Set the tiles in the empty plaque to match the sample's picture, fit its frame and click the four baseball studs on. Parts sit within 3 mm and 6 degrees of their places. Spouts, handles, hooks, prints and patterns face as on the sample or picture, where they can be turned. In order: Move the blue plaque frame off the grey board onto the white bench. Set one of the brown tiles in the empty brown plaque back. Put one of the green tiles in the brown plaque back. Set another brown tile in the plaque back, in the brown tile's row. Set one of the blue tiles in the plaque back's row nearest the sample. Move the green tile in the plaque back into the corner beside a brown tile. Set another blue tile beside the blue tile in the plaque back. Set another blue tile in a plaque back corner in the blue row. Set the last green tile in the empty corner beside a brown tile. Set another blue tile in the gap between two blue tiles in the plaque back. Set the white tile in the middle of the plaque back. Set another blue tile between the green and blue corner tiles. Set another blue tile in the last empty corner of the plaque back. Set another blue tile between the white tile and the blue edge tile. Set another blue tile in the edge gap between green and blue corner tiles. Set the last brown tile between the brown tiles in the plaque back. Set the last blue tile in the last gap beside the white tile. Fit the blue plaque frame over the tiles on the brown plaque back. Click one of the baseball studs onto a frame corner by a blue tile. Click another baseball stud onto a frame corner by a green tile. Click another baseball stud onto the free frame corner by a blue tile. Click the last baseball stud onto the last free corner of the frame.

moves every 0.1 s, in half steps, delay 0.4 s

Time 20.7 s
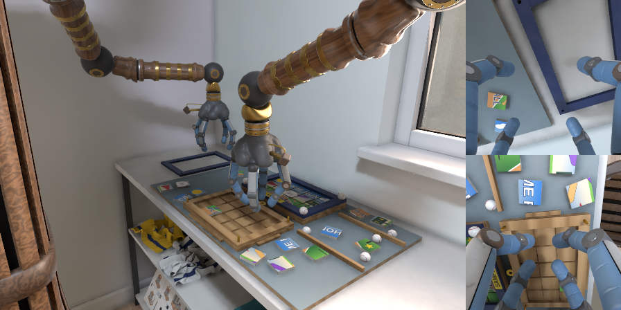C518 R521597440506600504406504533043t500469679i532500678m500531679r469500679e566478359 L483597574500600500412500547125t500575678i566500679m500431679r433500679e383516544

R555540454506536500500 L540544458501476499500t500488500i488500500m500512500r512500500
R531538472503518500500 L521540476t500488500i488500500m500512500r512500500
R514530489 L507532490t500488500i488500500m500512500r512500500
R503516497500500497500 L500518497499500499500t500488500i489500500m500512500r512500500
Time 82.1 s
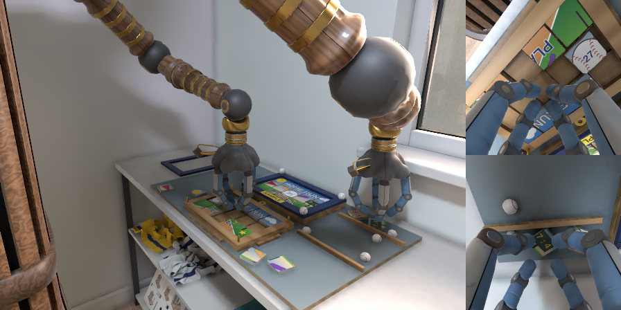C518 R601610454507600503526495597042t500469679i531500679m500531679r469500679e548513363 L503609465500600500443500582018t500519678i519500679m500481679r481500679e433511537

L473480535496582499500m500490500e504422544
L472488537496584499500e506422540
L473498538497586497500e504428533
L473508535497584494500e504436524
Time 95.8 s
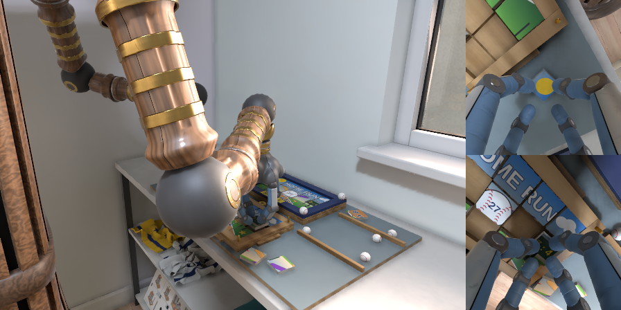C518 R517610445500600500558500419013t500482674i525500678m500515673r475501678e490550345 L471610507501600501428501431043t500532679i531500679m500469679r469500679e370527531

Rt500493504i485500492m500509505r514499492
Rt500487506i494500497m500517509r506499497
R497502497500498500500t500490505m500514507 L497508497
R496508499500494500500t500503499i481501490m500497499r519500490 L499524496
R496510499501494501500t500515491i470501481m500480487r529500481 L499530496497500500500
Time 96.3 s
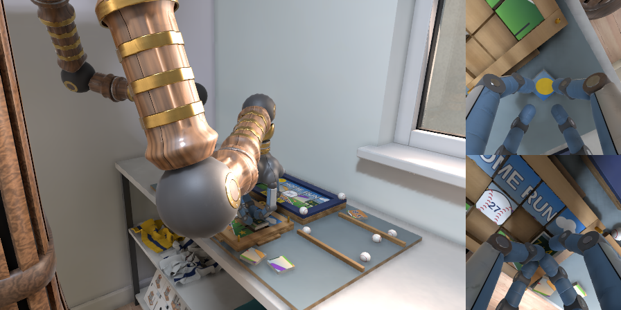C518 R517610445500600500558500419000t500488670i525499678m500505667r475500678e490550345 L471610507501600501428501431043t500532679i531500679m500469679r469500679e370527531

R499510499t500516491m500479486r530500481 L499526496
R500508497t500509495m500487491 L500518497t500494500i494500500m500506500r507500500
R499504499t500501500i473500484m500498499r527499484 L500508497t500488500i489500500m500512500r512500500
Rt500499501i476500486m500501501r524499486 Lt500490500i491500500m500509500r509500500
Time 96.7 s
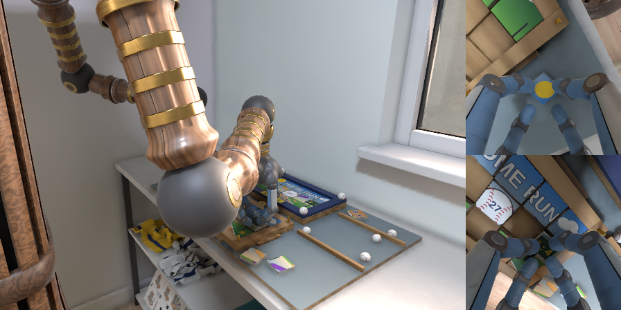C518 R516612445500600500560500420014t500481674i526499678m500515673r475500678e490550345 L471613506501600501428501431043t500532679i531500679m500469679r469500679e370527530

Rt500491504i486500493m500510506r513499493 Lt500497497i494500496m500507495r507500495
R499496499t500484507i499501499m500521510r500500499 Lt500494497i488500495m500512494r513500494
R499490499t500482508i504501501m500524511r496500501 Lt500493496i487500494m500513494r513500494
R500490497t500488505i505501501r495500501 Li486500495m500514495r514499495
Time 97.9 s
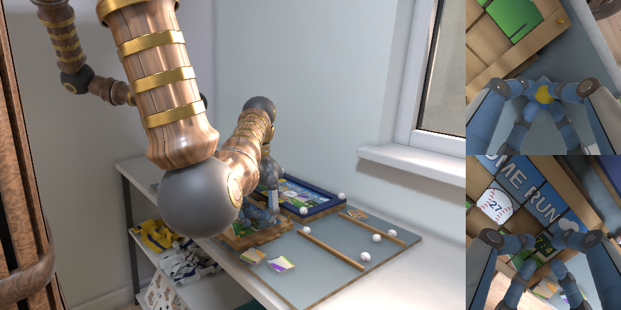C518 R516612445500600500561500420040t500470679i530500678m500530679r470500679e491550345 L471616506501600500428501431027t500523679i525501680m500476680r476501680e370528530

R551462511501440499500t500507497i490500496m500490496r510500495 L520438486500542500500t500485492i476500487m500524486r525500486
R561468516503426497500t500499501i502500501m500503501r497500501e589466507 L533440482500568500500t500484492i475500486m500525486
R568476517503422497500i505500503e607452503 L541452476500584500500t500483491i473500485m500526485r527499485
R575480519501422499500r492500504e609444505 L548466475500588500500t500483490i472500484m500527484r528499484
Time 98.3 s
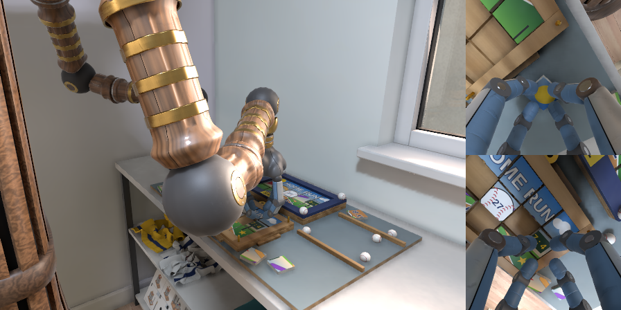C518 R520605446500600501569500427034t500472678i527500677m500526677r474500678e492550346 L472611506501600500425500434026t500522679i525500680m500476680r476501680e371527531

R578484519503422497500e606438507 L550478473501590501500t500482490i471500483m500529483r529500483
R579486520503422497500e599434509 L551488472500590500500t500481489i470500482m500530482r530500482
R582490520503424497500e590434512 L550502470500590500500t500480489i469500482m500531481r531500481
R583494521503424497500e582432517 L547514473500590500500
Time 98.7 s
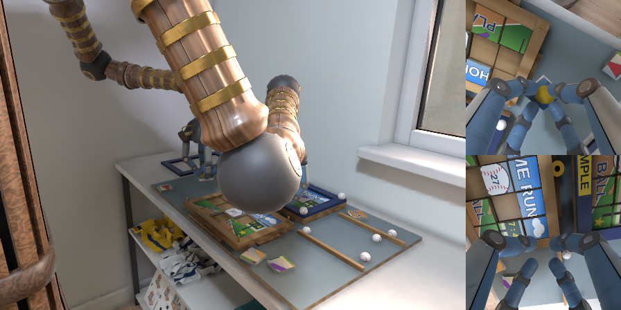C518 R534599451501600501597499476034t500473678i526500678m500527678r473500678e510543348 L479599502501600500402501482026t500522679i525500680m500476680r476500680e382518542

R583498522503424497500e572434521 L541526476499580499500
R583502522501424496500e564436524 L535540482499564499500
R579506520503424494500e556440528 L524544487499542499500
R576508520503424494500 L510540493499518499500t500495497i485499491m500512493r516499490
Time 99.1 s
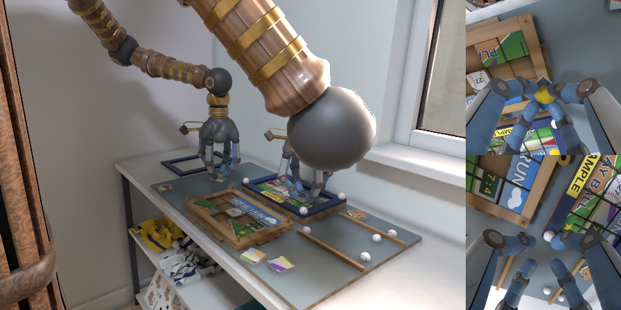C518 R552597456502600503594498535037t500472679i528500679m500529678r472500679e532528350 L491599496500600500413499550026t500522679i525500680m500476680r476500680e404506551

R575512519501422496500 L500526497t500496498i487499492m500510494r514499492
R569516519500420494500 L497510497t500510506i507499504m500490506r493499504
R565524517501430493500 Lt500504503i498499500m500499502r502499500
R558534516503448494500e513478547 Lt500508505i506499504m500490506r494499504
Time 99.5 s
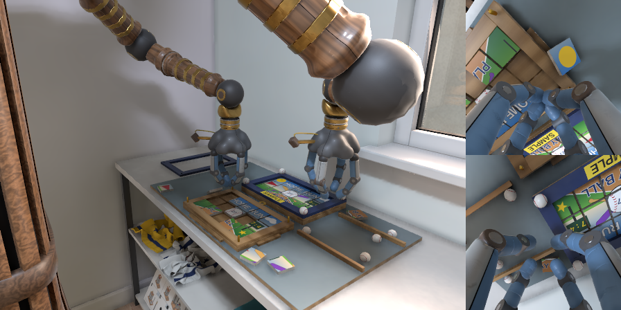C518 R571598461502600505558495581037t500472679i528500679m500529678r472500679e547514356 L498607492499600500442500581000t500509672i512501674m500492672r489501674e419501550

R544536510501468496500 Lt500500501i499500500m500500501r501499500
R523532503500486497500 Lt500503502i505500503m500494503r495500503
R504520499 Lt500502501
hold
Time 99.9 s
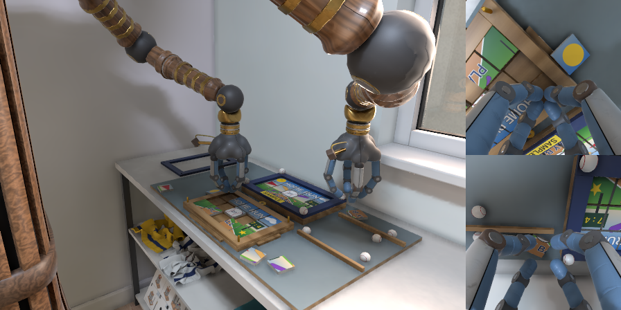C518 R586603466502600506506494600037t500472679i528500679m500529678r472500679e553505364 L498610492500600499442500581008t500515676i514500676m500488675r487500676e419503549

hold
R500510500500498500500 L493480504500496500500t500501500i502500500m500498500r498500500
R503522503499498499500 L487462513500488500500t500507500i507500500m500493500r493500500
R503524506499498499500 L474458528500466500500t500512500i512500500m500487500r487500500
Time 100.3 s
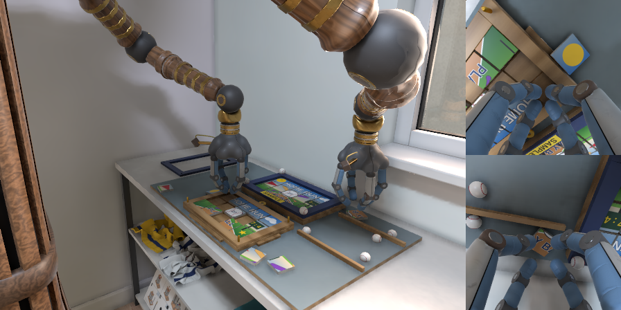C518 R592609467503600506496494600037t500472679i528500679m500529678r472500679e554504370 L498610492500600499442500581016t500518678i518500678m500483678r483500679e419503549

R503522506500498497500 L456466544500444500500t500516500i517500500m500483500r483500500
R501518504 L442486558500432500500t500518500i519500500m500481500r481500500
R500518500t500503500i497500500m500498500r503500500 L438506568500428500500t500518500i519500500m500481500r481500500
R500512500497498503500t500505500i495500500m500496500r505500500 L446528559501436501500t500513500i515500500m500485500r485500500e418528488
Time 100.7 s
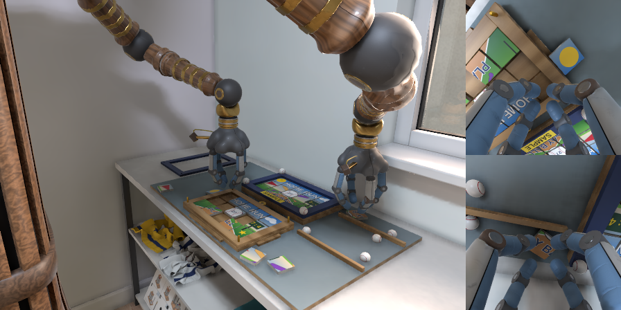C518 R592612468503600506495494600037t500472679i528500679m500529678r472500679e553505372 L496605494500600500436500576024t500522679i522500678m500479678r479500679e416501551

R500506500t500505500 L459542544501450501500e446528483
R501502499t500505500i495500500m500496500r505500500 L477544523501472501500t500503500e473522484
R500502497t500505500i495500500m500496500r505500500 L491536508
Rm500496501 L497520500
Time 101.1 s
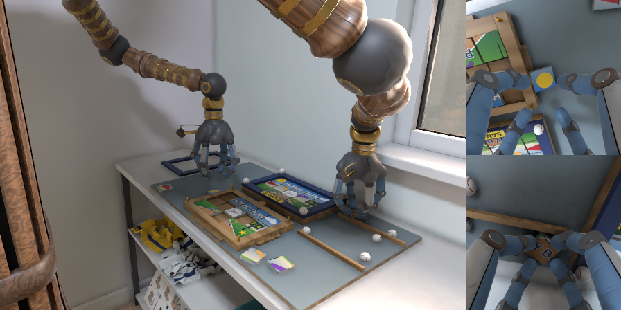C518 R592616468505600507494493600036t500473679i527500679m500528678r473500679e551507373 L484603507501600500406501535067t500544679i543500678m500457678r458500678e395505552

Rt500501500i498499499m500498500r501500500 L499504499
Rt500507496i487499494m500490495r510500495
Rt500513492i478499488m500482489r518500489
Ri480499489m500484490
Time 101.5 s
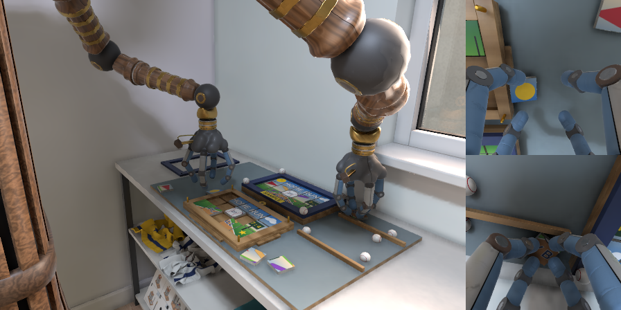C518 R592616468505600506493494600025t500479679i524501680m500523679r478500679e551507374 L480612512500600500401500517078t500549679i549500678m500451678r451500678e387510549

Rt500506497i490499494m500492495r509500495
Rt500503499i495500497m500496498r505500498
Rt500491505i509500505m500510506r490500506
Rt500496503i503500503m500504503r496500503
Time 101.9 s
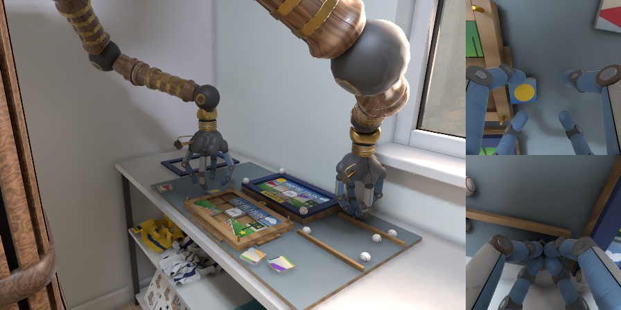C518 R592617468505600507493494600005t500487674i511500674m500512673r489500673e551507375 L480612512500600500402500518078t500549679i549500678m500451678r451500678e387510549

Rt500492505i508500505m500506505r491500505
Rt500491505m500504503
Rt500490506m500504503r493500504
Rt500493503m500505503r493499504
R501496499t500501500i501500500m500506503r492499504 L499504499
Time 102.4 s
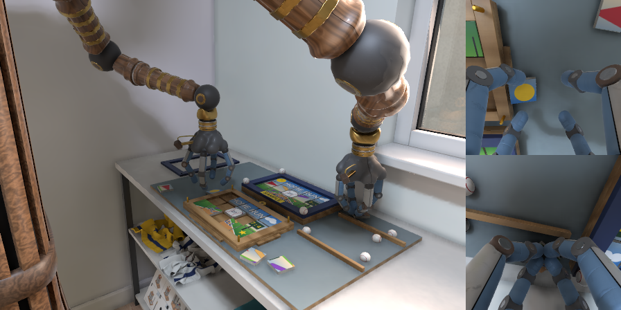C518 R592617468505600506493494600010t500487675i514500676m500516676r486500676e551507375 L480612512500600500402500518078t500549679i549500678m500451678r451500678e387510549

R500490497r491499504 L500516500
R500488497m500506503r491499504 L501516499499500499500
R500492497t500501499m500502501r495500502 L500506497
Rm500499499r502500499
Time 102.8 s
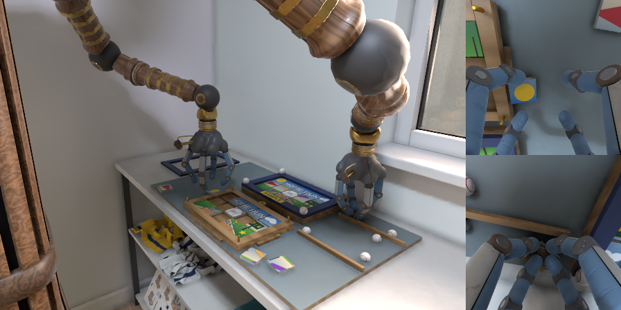C518 R592617468504600506493494600019t500478680i519500679m500516677r484500677e551507375 L480612512500600500402500518078t500549679i549500678m500451678r451500678e387510549

R499498499500500500500m500498499
R499498499m500498499r504500498
hold
hold
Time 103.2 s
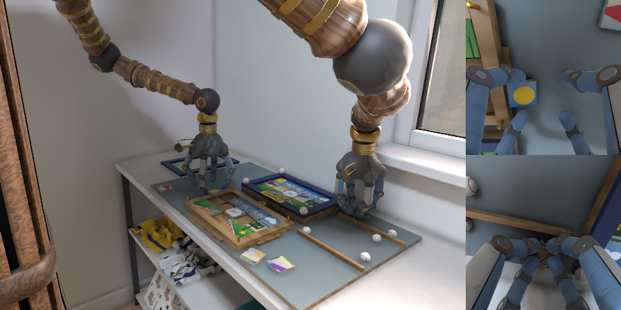C518 R592616468504600506493494600023t500480679i519500679m500522680r476500681e551507374 L480615512500600500402501518078t500549679i549500678m500451678r451500678e387511548

hold
R497480492496508499500t500497500i503500500m500502500r498500500 L499504499
R497462483490514499500t500492500i509500500m500508500r492500500 L499510499501498501500
R500464477487520499500t500487500i514500500m500513500r487500500 L499512499
R504478476486524497500t500483500i517500500m500517500r483500500 L499510499500500500500t500498500i498500500m500501500r502500500
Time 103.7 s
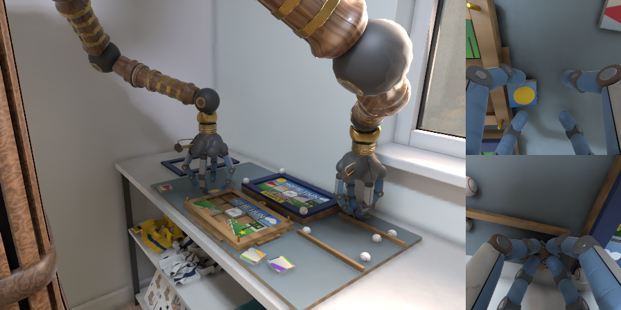C518 R592616468505600507493494600020t500480679i519500679m500520679r480500679e551507374 L480615512501600500402501518078t500549679i549500678m500451678r451500678e387511548

R509488480484524496500t500482500i519500500m500519500r481500500 Lt500496500i496500500m500504500r504500500
R507496484486522494500t500482500i519500500m500519500r481500500 L499502499t500496500
R503498492t500482500i519500500m500519500r481500500 Lt500496500i496500500r504500500
R500498494497504497500t500482500i519500500m500519500r481500500 Lt500497500i496500500m500504500r504500500
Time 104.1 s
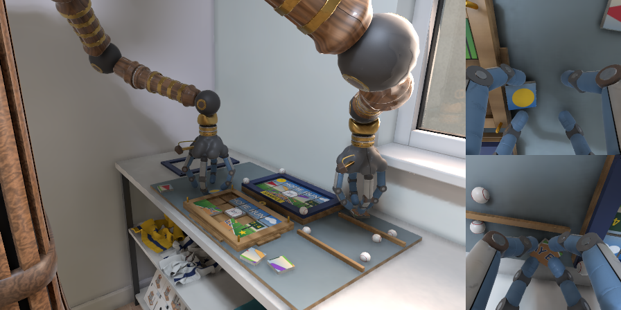C518 R592610465506600500503499600033t500473679i526500678m500526679r474500678e553505372 L480617512500600500401500517078t500549679i549500678m500451678r451500678e388512547

Rt500482500i519500500m500519500r481500500 Li498500500m500502500r502500500
R497500497500500500500t500483500i519500500m500519500r481500500 L497498500t500493497i489500496m500511496r511500496
L494498503t500487494i480499492m500520492r519500492
L493498507t500488495r518500492
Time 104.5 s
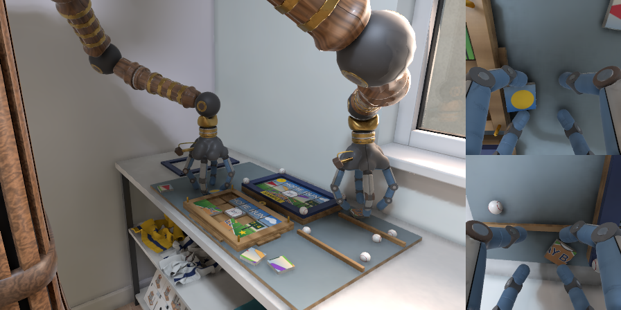C518 R594609462509599490518508598078t500451679i548500678m500548679r452500678e553504376 L480618512500600500401500517071t500545679i545500678m500454678r455500678e388512547

L489500511t500492498i486498496m502514496r511500497
L487500516t500510505i507496504m504493504r486500507
L487498516i510495505m505491505
L487498516t500512504i512494504m506489504r484500506
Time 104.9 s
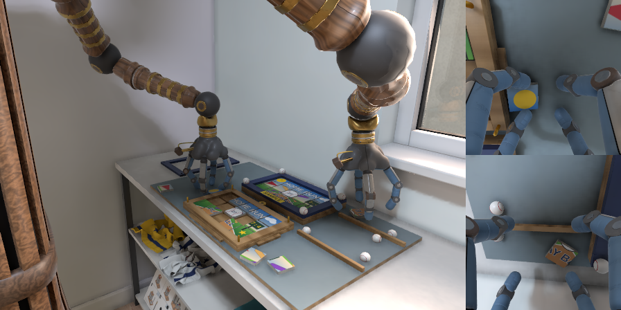C518 R594609461509599490518508598120t500430679i570500679m500569679r431500679e553504376 L480617513500600500401500517056t500537676i538502676m498461676r465500675e387512547

R499498499 L490498510t500508501i513495502m505488502r489500501
L494498506i506498499
Li501500499m500498499r496500500
Li498502499m498502499
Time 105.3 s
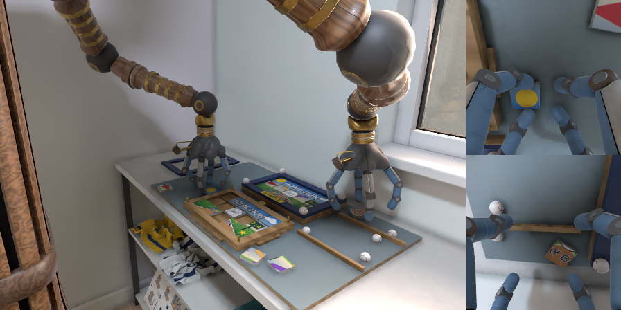C518 R594609462509599490518508598124t500428679i572500678m500572679r428500679e553504376 L477618516500600500401500517058t500538678i539502678m498461678r464500677e385511548

L499494499
L499488499
L499480499
L500474497500496500500t500498500i497500500m500503500r503500500
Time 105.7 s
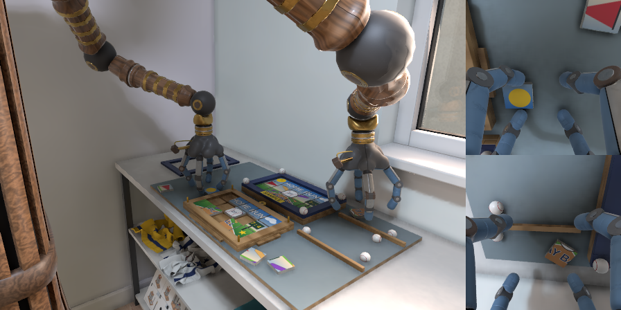C518 R594609462509599490518508598124t500428679i572500678m500572679r428500679e553504376 L476618518500600500401500517076t500546679i549499679m502450680r454500678e383510548

L504474490500474500500t500492500i491500500m500509500r508500500
L510478482500450500500t500489500i488500500m500513500r512500500
L516484476500432500500t500489500i488500500m500513500r512500500
L514490475501424501500t500497499i495500498m500505498r505500498
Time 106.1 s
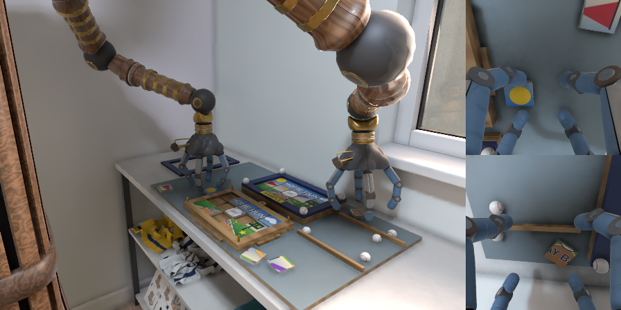C518 R594609462509599490518508598124t500428679i572500678m500572679r428500679e553504376 L476615518500600500401500517074t500546679i547500679m500452679r453500679e383509549

L513494479501434501500t500490496i484500494m500515494r515500494e504548456
L511498483501450499500t500497500i497500500m500503500r503500500
L506500489501468499500t500493498i490500497m500511497r510500497
L501498493500482500500t500489495i483500492m500518491r517500492
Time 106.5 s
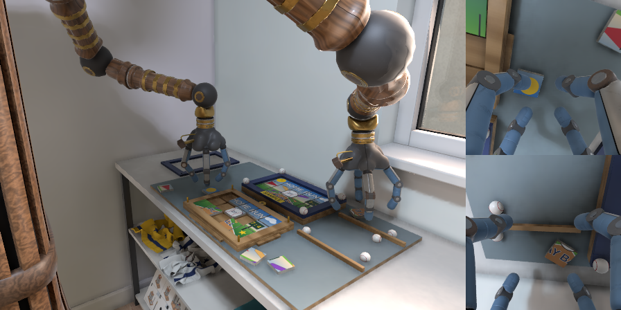C518 R594609462509599490518508598124t500428679i572500678m500572679r428500679e553504376 L478610515500600499402500483053t500536679i537500679m500463679r463500679e380516543

L500498497500492500500t500502501i502500501m500499501r498500501
Lt500498500i496500499m500503499r503500499
Lt500508505i513500507m500486507r487500507
hold
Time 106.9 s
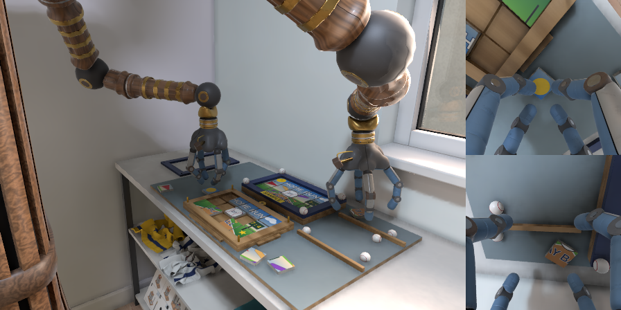C518 R594609462509599490518508598124t500428679i572500678m500572679r428500679e553504376 L481610511500600500416500445038t500530677i528500677m500472677r472500677e380525535

hold
hold
R500506500 L500506494501502499500
R500516500499500499500 L501514490501504499500i501500500
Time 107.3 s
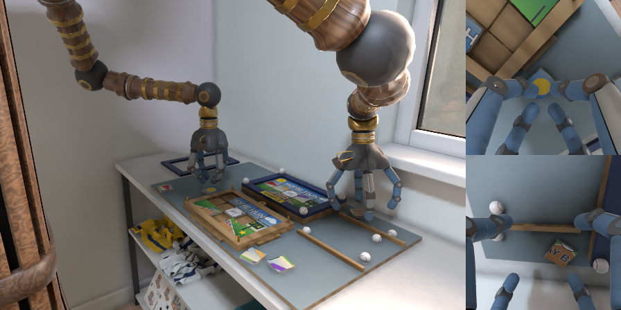C518 R594609462509599490518508598124t500428679i572500678m500572679r428500679e553504376 L481610511500600500418500442030t500527677i523500675m500477675r476500675e380525534

R500518500 L503520492
R501516501499500499500 L503524494501502499500
R503514500e496498521 L500522497
R500512500e497498517 L499516499t500497500i497500500m500503500r503500500
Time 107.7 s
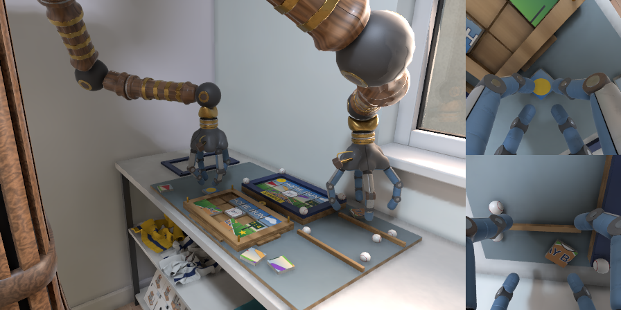C518 R594610462509599490518508598124t500428679i572500678m500572679r428500679e553504377 L481611511500600500418500443042t500531679i531500679m500469679r469500679e380526534

R499508499 L499508499t500491500i491500500m500508500r508500500
R497504497 L499504499t500497499i496500499m500503499r503500499
R500498494 Lt500492496i488500494m500512494r512500494
R500498489 Lt500496497i493500496m500506496r507500496
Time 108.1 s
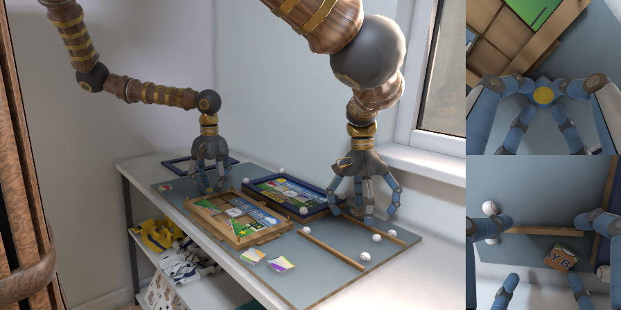C518 R594614462510599489518509598124t500428679i572500678m500572679r428500679e552505380 L482616510501600501417501444043t500531679i532500679m500469679r469500679e381527533

R499498484 Lt500494498i491500497m500508497r509500497
R499498482 Lt500496499i490499497m500509497r510499497
R500498477 Lt500495499i489499496m500510497r511499496
R500498475 Lt500494498i488499495m500511496r512499495
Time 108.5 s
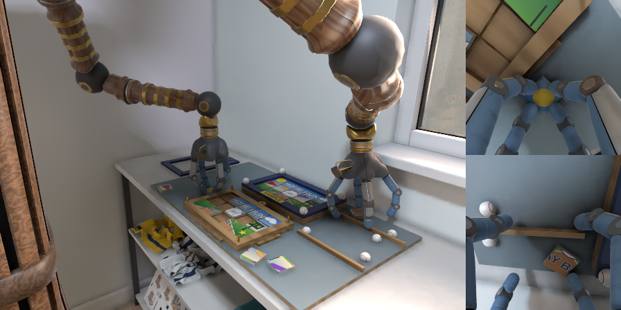C518 R595615462510599489518509598124t500428679i572500678m500572679r428500679e551505380 L482617510501600501417501444032t500526678i526500678m500474678r474500678e381527532

R500498477 Lt500494497i487499494m500512494r513499494
R500500480 Lt500493496i486499493m500513493r514500493
R500500486 Lt500492496i485499492m500514492r515500492
R499496490 Li484499492m500516492r517500492
